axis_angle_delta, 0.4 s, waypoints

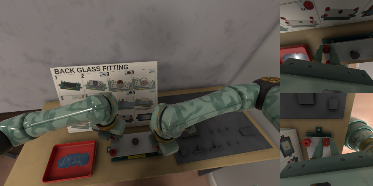R 294 -101 64, -1 0 -100, -97 -25 0, 22. L 354 75 63, -1 0 -100, -36 -93 0, 22. Base. Head -7 49. Camera 153 -10 547, 66 -8 -75, -12 -99 0

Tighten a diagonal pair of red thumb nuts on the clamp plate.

right position: 0.0 0.0 0.1; rotation: -0.01 0.00 -1.00 54.8; gripper: 0.0
left position: 0.1 0.0 0.0; rotation: -0.02 0.00 -1.00 54.8; gripper: 0.0
base: 0.0 0.0 0.0
